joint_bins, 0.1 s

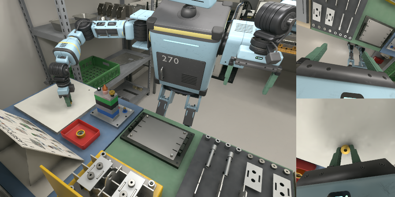R joints 105 77 -106 93 -92 68 -109, 432 -516 16, 0 0 -100, -81 -59 -1, 27. L joints 6 133 33 118 132 -80 43, 371 290 342, 0 0 -100, 0 -100 0, 110. Torso joints 457. Base. Camera 950 191 648, -73 -31 -61, -42 91 3

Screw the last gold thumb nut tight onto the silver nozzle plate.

131 130 130 130 128 133 123 57 128 128 128 128 128 128 128 255 128 128 128 128
